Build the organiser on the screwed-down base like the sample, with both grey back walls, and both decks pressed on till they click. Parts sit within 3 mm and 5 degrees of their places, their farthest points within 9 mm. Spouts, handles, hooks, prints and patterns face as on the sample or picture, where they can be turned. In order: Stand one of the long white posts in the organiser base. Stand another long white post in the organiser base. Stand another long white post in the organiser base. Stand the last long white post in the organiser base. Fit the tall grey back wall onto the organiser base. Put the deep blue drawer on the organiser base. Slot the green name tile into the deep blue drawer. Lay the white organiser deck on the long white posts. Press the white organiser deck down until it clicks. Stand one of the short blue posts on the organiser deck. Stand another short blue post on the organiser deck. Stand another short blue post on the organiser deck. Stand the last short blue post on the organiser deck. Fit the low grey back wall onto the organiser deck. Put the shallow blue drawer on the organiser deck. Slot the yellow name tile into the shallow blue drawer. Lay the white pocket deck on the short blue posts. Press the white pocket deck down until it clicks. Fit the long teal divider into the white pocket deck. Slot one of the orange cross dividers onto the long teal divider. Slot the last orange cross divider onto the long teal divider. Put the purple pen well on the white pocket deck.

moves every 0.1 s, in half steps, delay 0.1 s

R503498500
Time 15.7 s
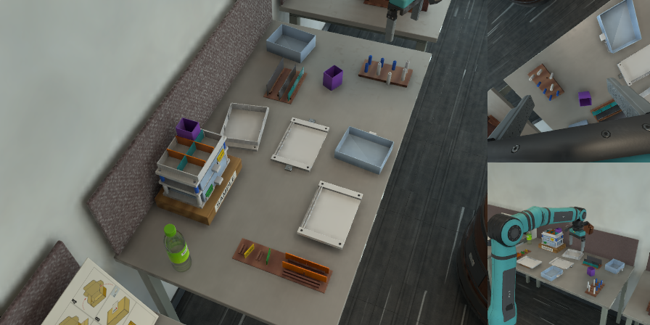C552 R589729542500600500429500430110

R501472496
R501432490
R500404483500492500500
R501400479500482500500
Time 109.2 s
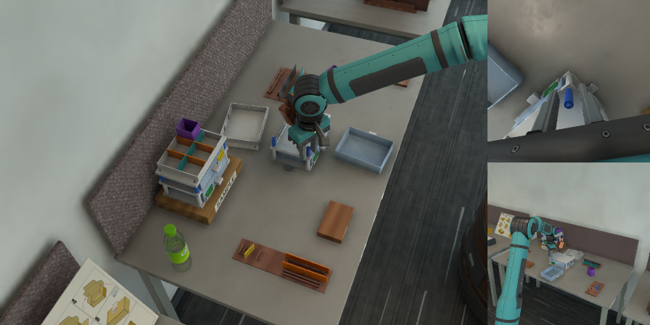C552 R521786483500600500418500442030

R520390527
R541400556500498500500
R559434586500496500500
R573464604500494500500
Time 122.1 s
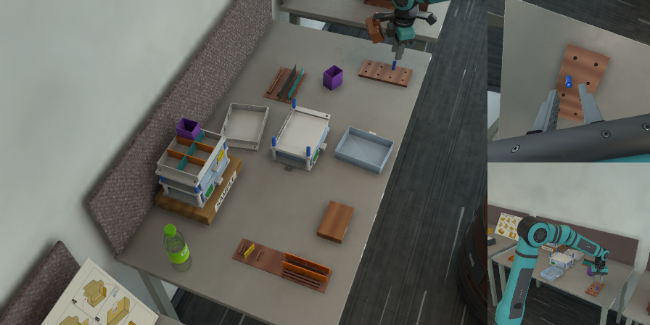C552 R602787583500600500509500400030

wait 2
R498518498
R498540498
R498568498
R500580500
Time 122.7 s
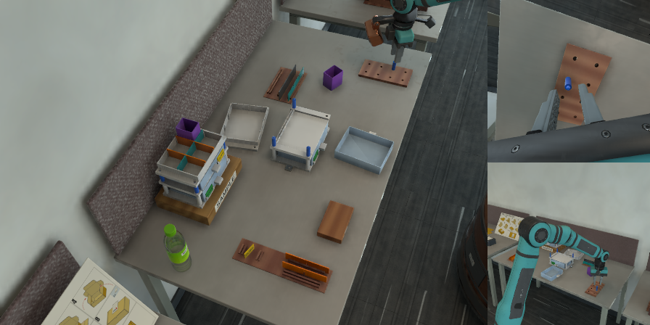C552 R601793583500600500509500400030

R500566498
R502540498
hold
hold
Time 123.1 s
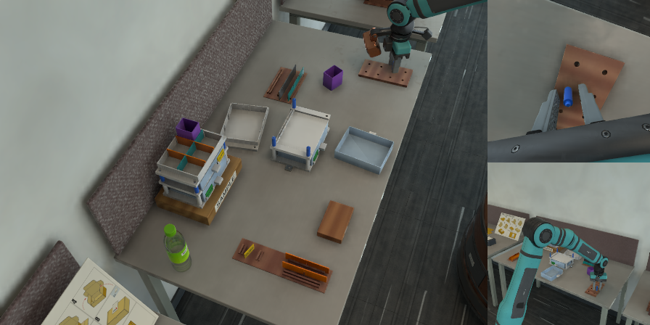C552 R601802583500600500509500400030

hold
R500498500500500500470
hold
hold
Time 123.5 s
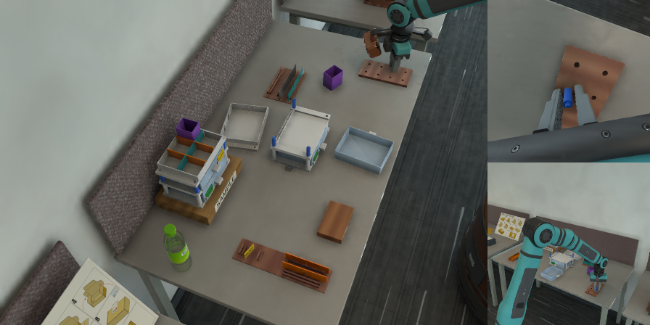C552 R601802583500600500509500400010

hold
R502492498
R502466498
R496434496
R476418476500496500500
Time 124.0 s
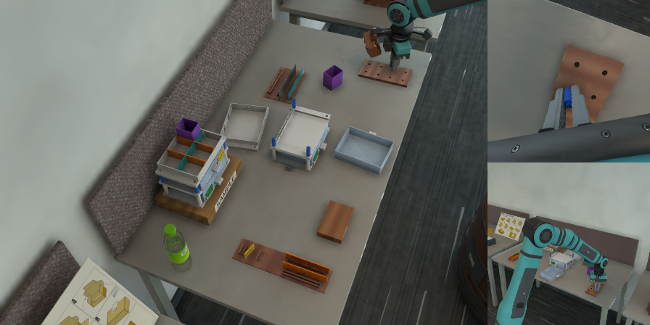C552 R601799583500600500509500400010

R452418451500492500500
R429438427500488498500
R415452414500488500500
R407466405500486500500
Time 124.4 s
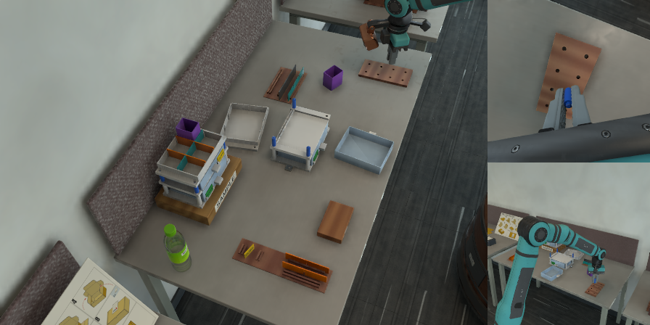C552 R593787575500600500513500401010

R406472401500486502500
R403476401500484502500
R403480400498484502500
R402484401498484500500
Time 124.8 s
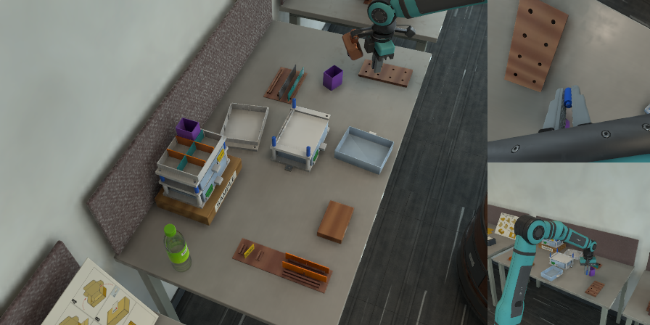C552 R577783559500600501522500402010

R402486401498484500500
R402490400500484500500
R402492399499484502500
R402496400499484502500
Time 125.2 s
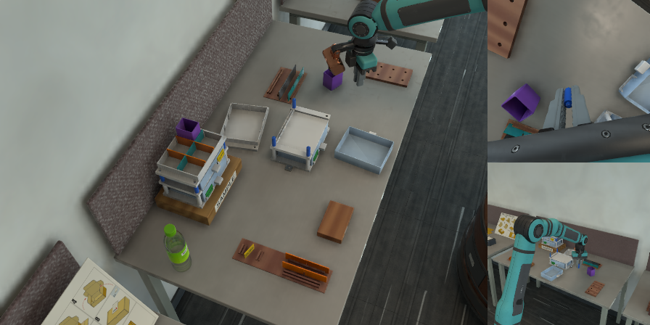C552 R561781542501600500531500405010

R403500401499484502500
R402504402499484502500
R410506407499486502500
R435506432497490501500
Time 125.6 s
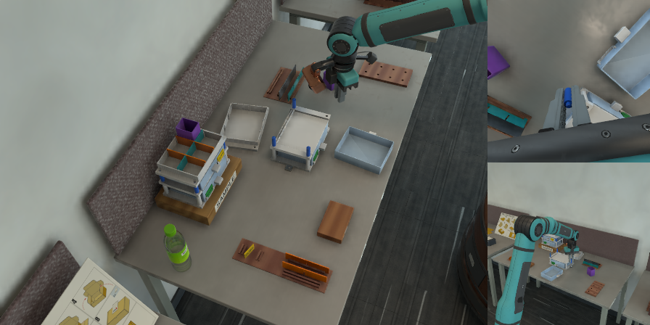C552 R544782526500600501539500408010

R466502463
hold
hold
hold
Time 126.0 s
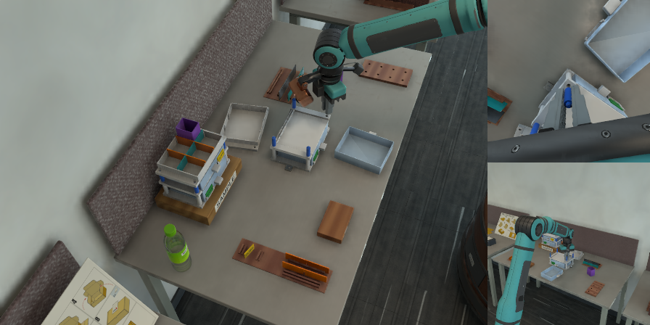C552 R538782520500600499542499409010

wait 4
R504496500
hold
hold
hold
R500510500502500501500
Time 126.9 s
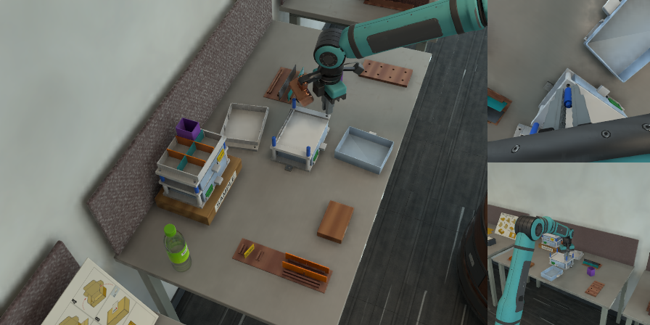C552 R538782520500600499542499409010

R499522502
R500528500
R502526501
R502528501
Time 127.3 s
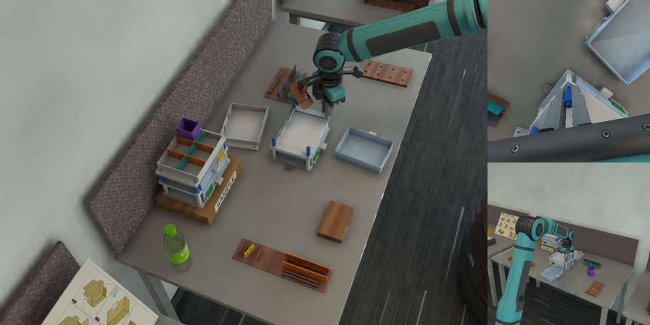C552 R538787520500600500542500409010

R502530501
R502524501
hold
hold
R502512501
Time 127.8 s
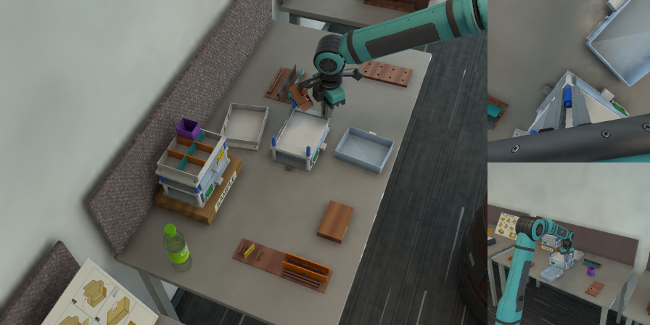C552 R538787520499600500542500409010

R502502501500500500520
R502500501
hold
R503492499
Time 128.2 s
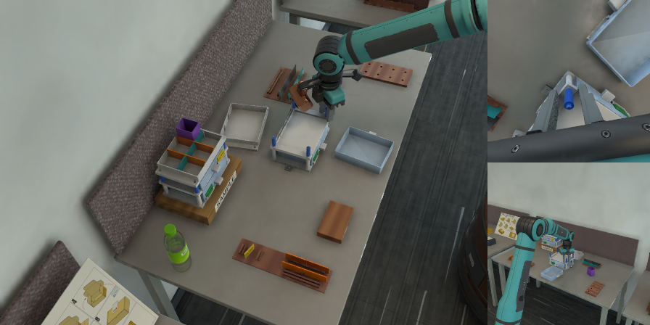C552 R538788520500600500542500409030

R503486499
R503448499
R501410503500498500500
R492396523500490500500
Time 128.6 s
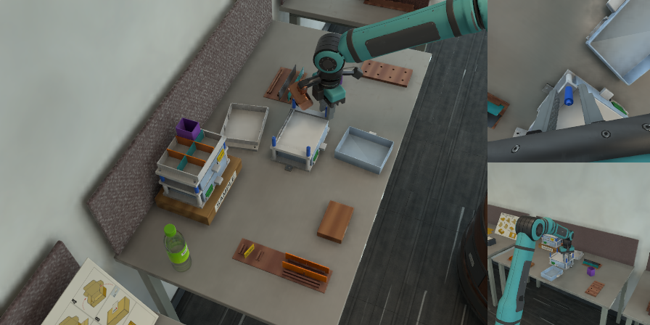C552 R538782520500600500542500409030

R479410545500482500500
R462448577500472500500
R451480598500464500500
R445506611500460500500
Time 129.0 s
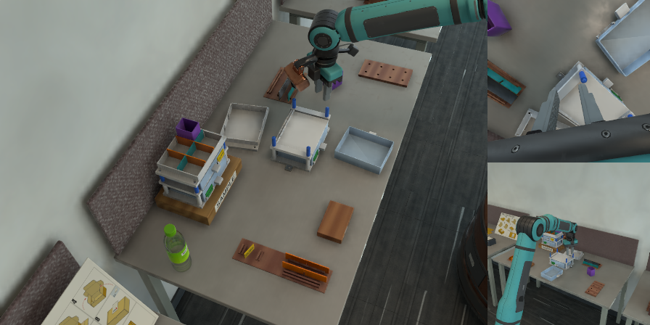C552 R532771530500600500554500416030

R443524613500458500487
R443534614500458500500
R445542613502458501500
R445546610501458501500
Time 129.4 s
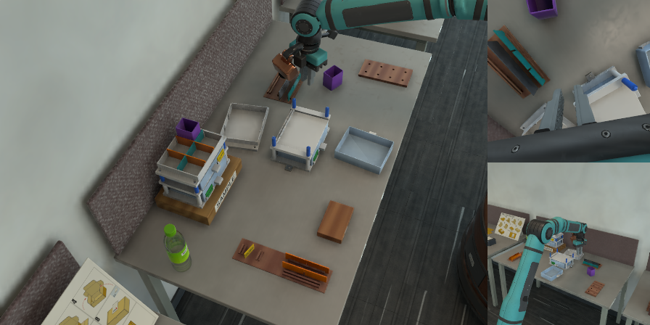C552 R523776549500600499573500432017

R446552609501458501500
R447554609500460500500
R450554601500462500500
R467538574500474500500
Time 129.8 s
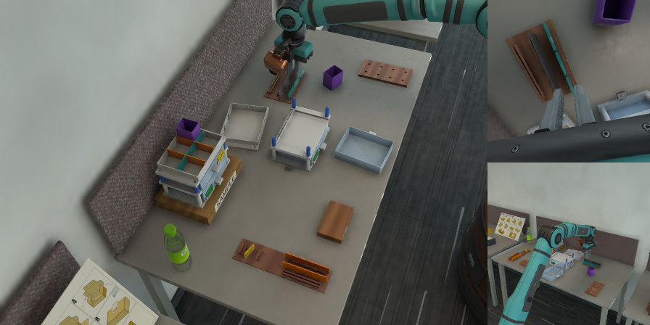C552 R514786567500600499587499450017

hold
R496502513503494501500
hold
hold
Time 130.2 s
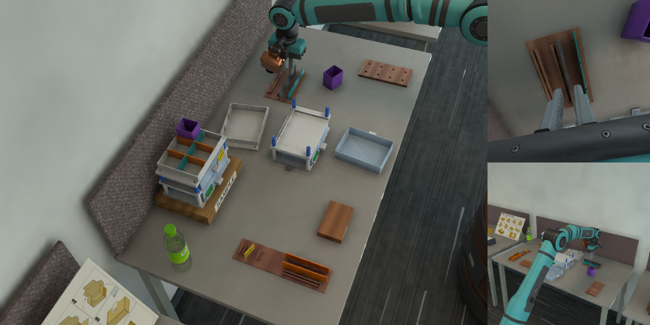C552 R511788571500600500590500456017

hold
R502518499
R504536498
R504546498500502500500
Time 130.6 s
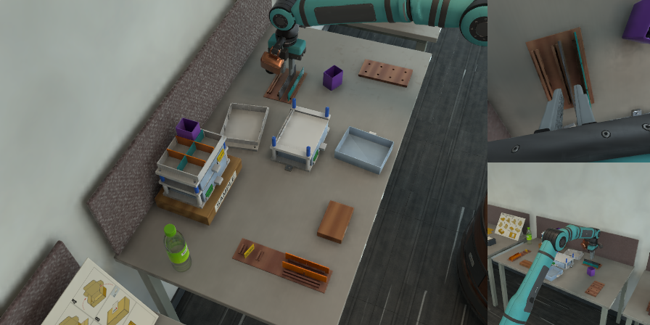C552 R511791571500600500590500456017

R502540499
R502526499
R502514499
R503506501
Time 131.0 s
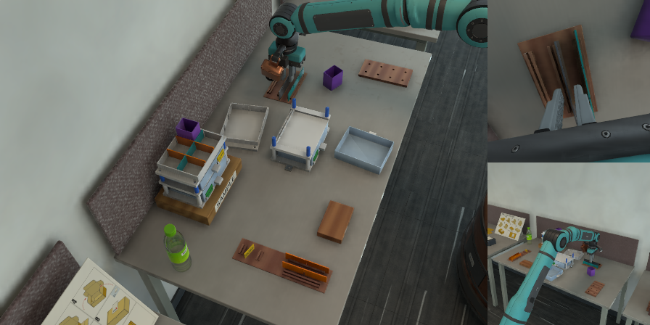C552 R511797571500600500590500456017

hold
R503498501501500502483
hold
R502496499
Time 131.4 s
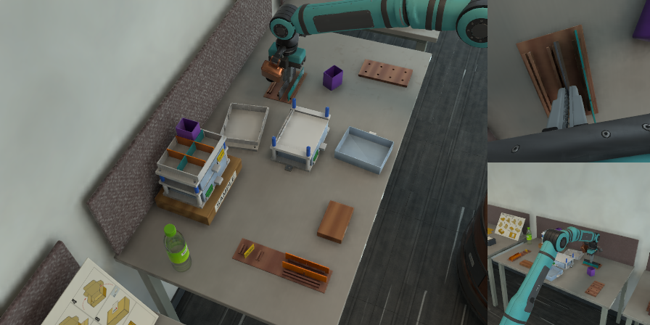C552 R511797571500600501590500456001

hold
R502492499
R502470499
R501440497
R500410478
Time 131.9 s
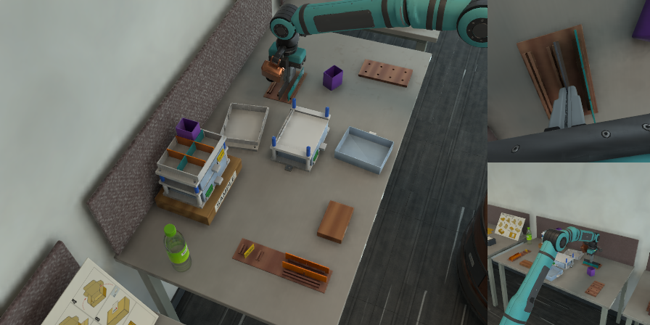C552 R511795571500600501590500456001

R499394452
R493394419500498500500
R491404395
R490416380
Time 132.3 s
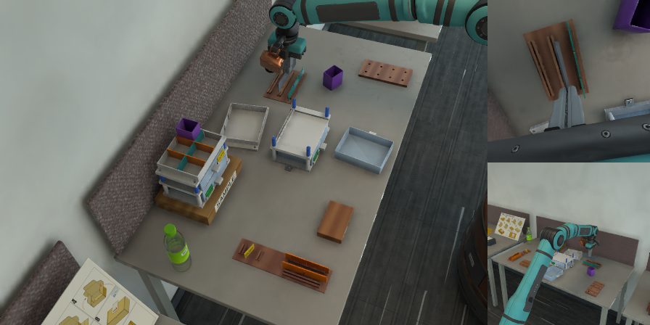C552 R510779563499600501590501456001

R490424374
R490430369498498501500
R489438366
R489454361
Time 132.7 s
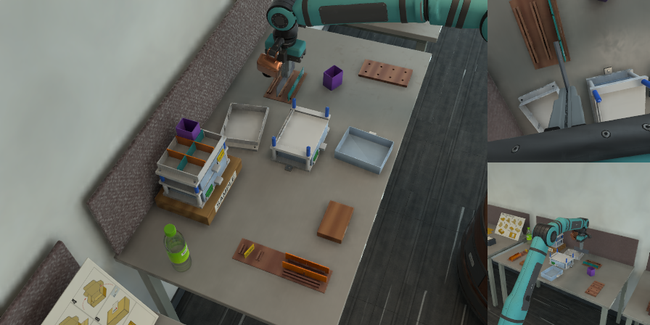C552 R508767542500600501590501457001

R490474361
R490506367499498498500
R492534384
R494566421
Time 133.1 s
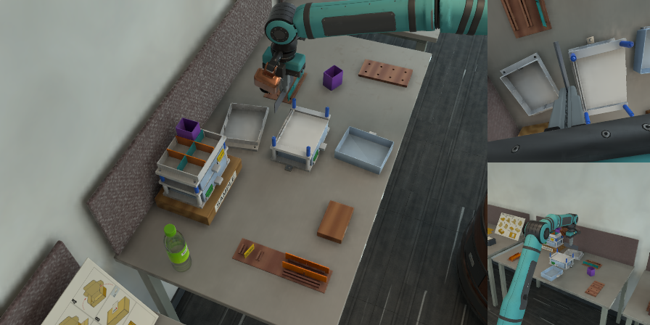C552 R506765520500600500591500457001

R499582459
R502566486
hold
hold
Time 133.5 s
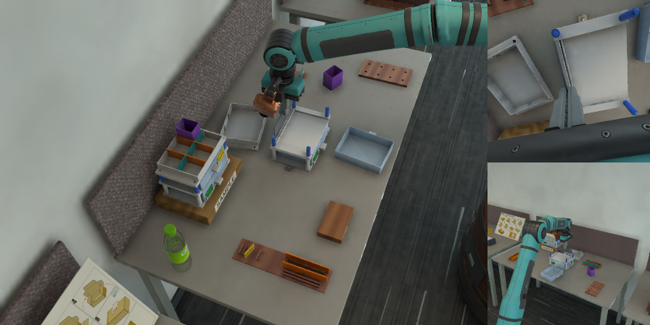C552 R505777512501600500591500458001

hold
hold
hold
R503506501495500504500
R504514500490500507500
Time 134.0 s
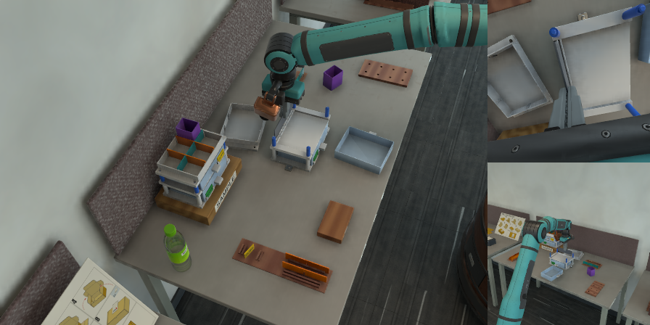C552 R505777512500600500591500458001

R504516500
R503512501
R500506500496498502500
R498502501
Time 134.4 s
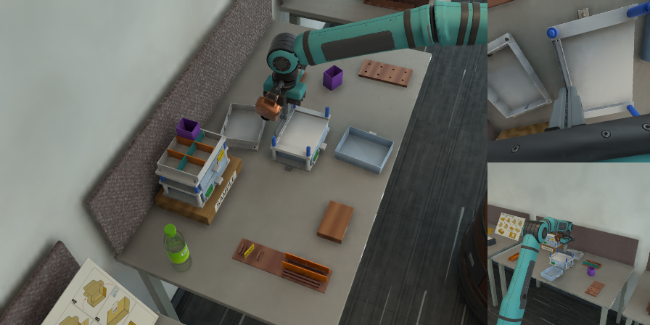C552 R506780512498600496591500458001

R496500502
R496498502
R500500504501500502500
R503502507
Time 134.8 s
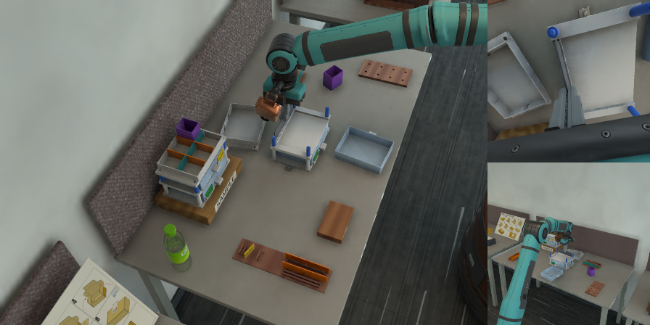C552 R505781512498600495591499458001

R504504505504500500500
R503504501508500498500
R501504497510500498500
R501504497508500498500
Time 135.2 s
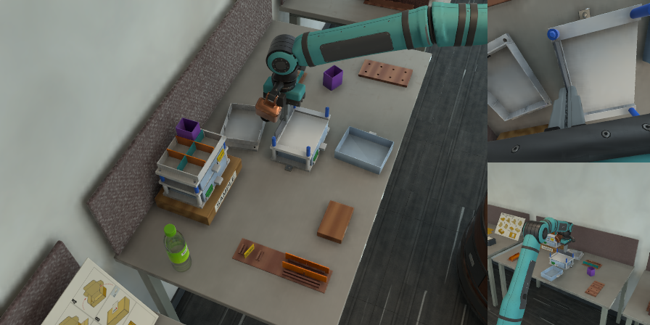C552 R506782513499600497591500458001

R501504497506500499500
R502504499
R502504499
R502500499
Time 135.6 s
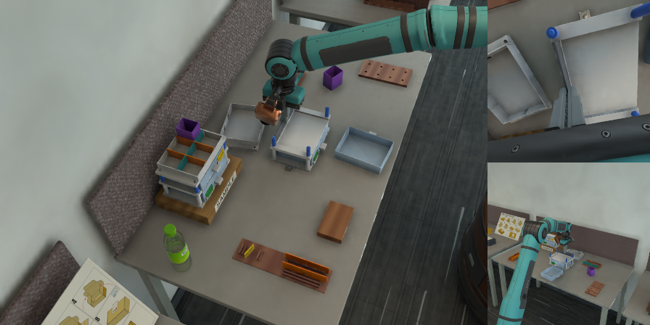C552 R506783512500600500591500458001

hold
hold
R502500499500500500516
hold
hold
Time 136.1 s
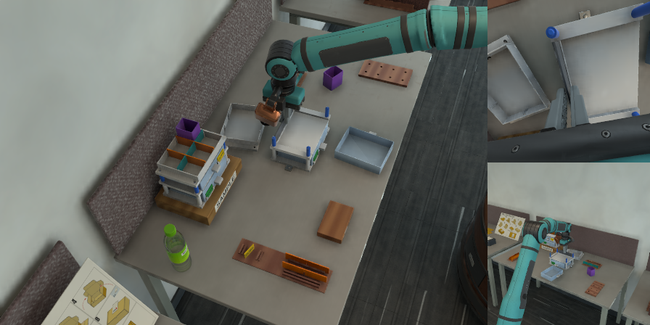C552 R505784512500600500591500458017

hold
R506472499
R514432496
R539414489
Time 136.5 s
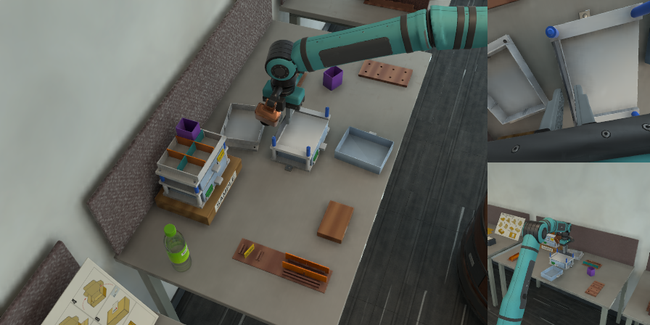C552 R506780512500600500591500458017

R574426475501502502500
R605460465500504500500
R622488459500506500500
R628508458500506500503
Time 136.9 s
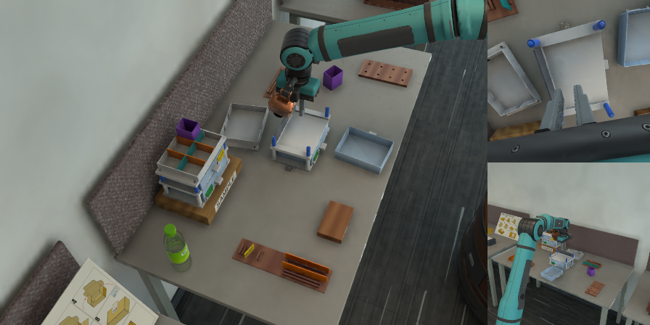C552 R520772507500600501590501457017

R630520458
R630526456500504500500
R630530456497504499500
R628534456497506499500
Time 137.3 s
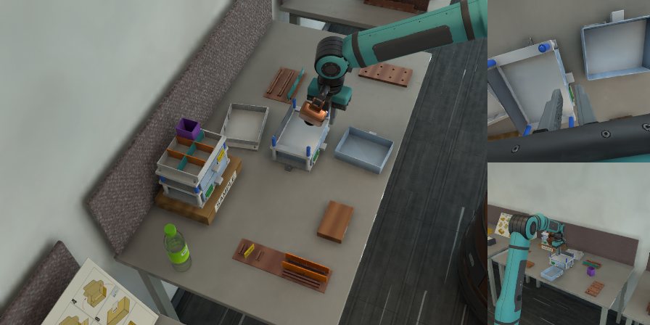C552 R541776500499600501589501454020

R627536458
R625540459500506500500
R626544460
R624548460500504500500
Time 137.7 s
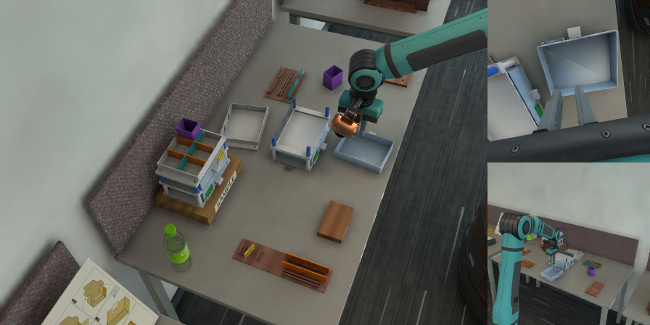C552 R562783493499600500587501452020

R624548459500504500500
R602540466499504498500
R565524477
hold
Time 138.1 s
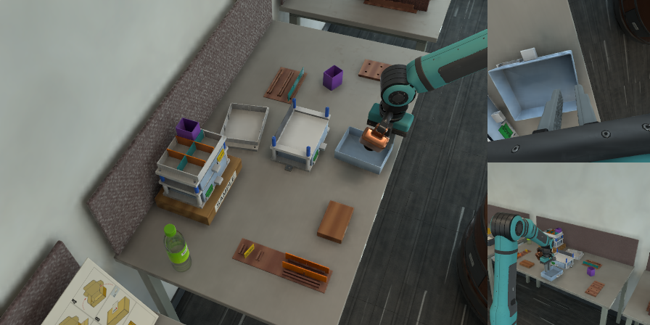C552 R579790488499600500587501450020

R510502497
hold
hold
R503516501
R503534501501502502500
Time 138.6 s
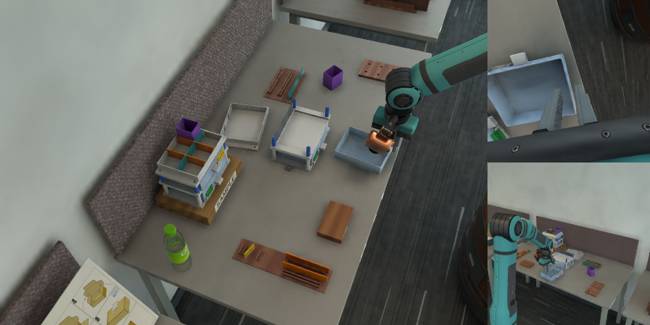C552 R580791487500600500586500450020

R503550501
R503552501
R503540501500500500500
R503524501
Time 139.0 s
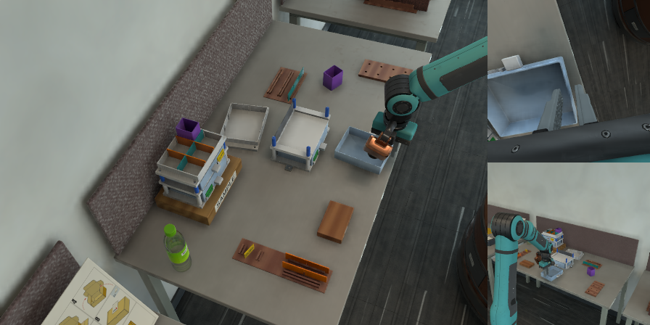C552 R580799487500600500586501449020

hold
hold
R502498499
R502498499500500500480
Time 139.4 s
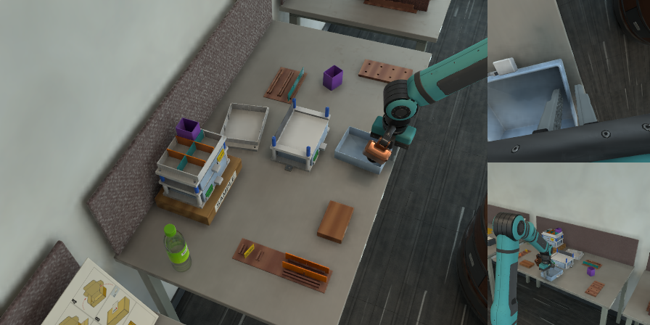C552 R580801487500600500586500449020

hold
hold
hold
R501482502
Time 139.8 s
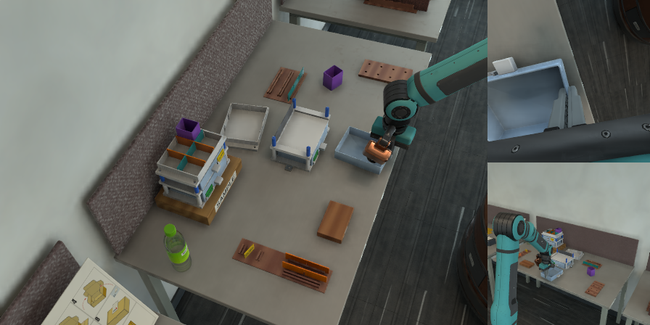C552 R580801487500600500586500449001

R501456502
R496426500501504502500
R484402500501510502500
R468396501501522502500
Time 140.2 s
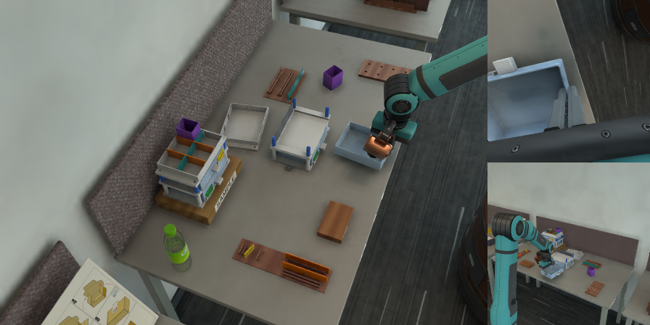C552 R579792487500600500585500447001

R449402501500534500500
R436412501500542500500
R430420502500546500500
R426424502501548502500
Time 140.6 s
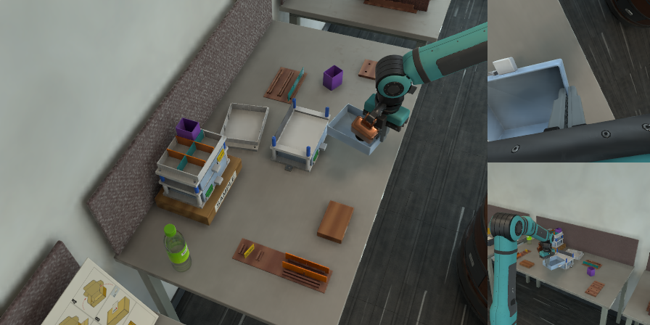C552 R569777488501600500572500430001

R425426503501548501500
R424438501500548503500
R426456500500548503500
R427474501501548503500
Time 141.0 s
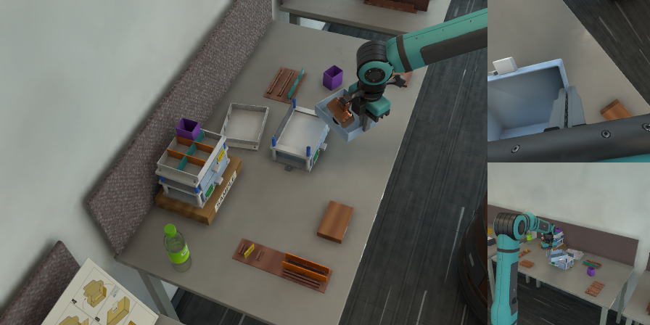C552 R557767488500600500550500413001

R427490502502548501500
R428498503500548500500
R426504501500548500500
R426506501502548501500
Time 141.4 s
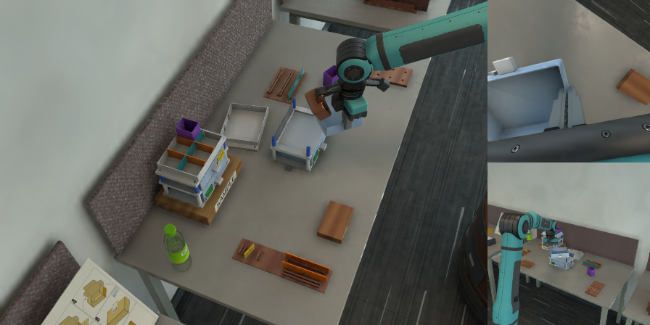C552 R544766488501600500524500403001

R425506502501548502500
R426508503502548502500
R427510502500548502500
R428512502500548500500
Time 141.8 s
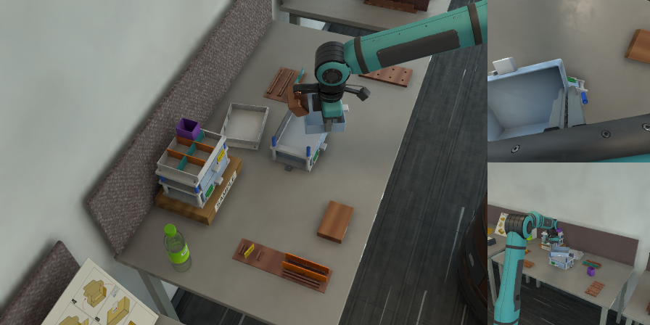C552 R532768489500600500496500400001

R426514503502548500500
R426514502502548500500
R425512503502550502500
R440510500500540502500
